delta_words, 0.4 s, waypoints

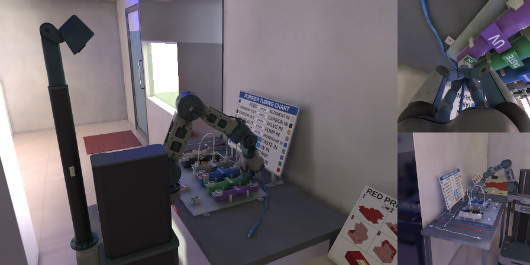R 247 627 1222, 23 88 42, -39 -31 87, 4, tips 0 -9 155, 12 0 157, 0 14 157, -14 0 158. Base. Camera 728, -1 32 95, 100 2 0

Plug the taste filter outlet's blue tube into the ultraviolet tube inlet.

R down 4 near 1 tipaway 0 close 4t500501500i494500497m500492496r509500495 B500500500
